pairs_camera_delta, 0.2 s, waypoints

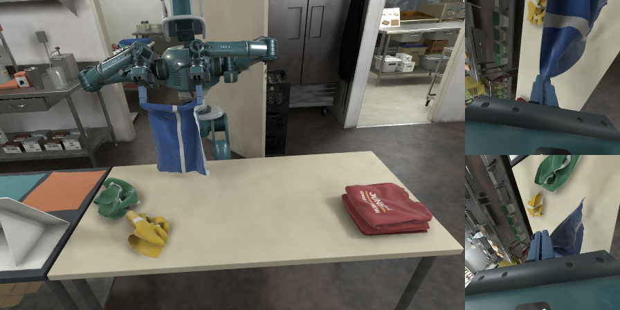R -347 -201 1011, 6 100 -6, 0 6 100, 2. L -127 -207 1018, 7 100 -4, 0 4 100, 4. Base. Camera 1524, -5 -85 -53

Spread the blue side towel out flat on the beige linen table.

R: position x=+0 y=+0 z=+0 grip=-2 | L: position x=-1 y=+0 z=+0 rotation rx=+0.2 ry=-0.1 rz=-0.2 grip=+2 | base forward=+0 left=+0 turn_left=+0.0
